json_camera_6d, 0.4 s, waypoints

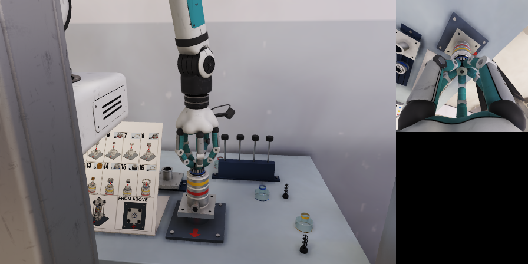R -2 77 780, 1 94 33, -45 30 -84, 18, tips 0 -17 145, 16 -5 145, 10 14 146, -10 13 145, -16 -5 146. Base. Camera 520, -1 -94 -34
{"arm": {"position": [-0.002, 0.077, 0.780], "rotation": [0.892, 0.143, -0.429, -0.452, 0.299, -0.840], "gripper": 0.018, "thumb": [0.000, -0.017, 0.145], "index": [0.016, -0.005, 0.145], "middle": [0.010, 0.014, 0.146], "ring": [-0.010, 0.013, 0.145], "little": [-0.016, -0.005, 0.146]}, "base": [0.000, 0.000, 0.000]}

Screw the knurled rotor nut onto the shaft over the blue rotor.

{"arm": {"position": [-0.002, 0.076, 0.779], "rotation": [0.934, 0.116, -0.337, -0.356, 0.316, -0.879], "gripper": 0.021, "thumb": [0.000, -0.018, 0.145], "index": [0.017, -0.005, 0.146], "middle": [0.011, 0.015, 0.145], "ring": [-0.011, 0.015, 0.145], "little": [-0.017, -0.005, 0.146]}, "base": [0.000, 0.000, 0.000]}
